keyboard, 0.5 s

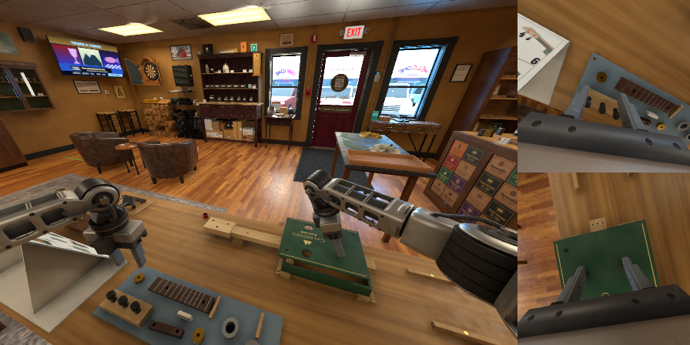R 243 421 374, 41 91 -13, -30 0 -95, 64. L -341 412 307, 1 100 0, 100 -1 -6, 50. Base. Camera 514, 0 44 90, 100 0 0

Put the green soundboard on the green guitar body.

R> d10 f7 s4 x10
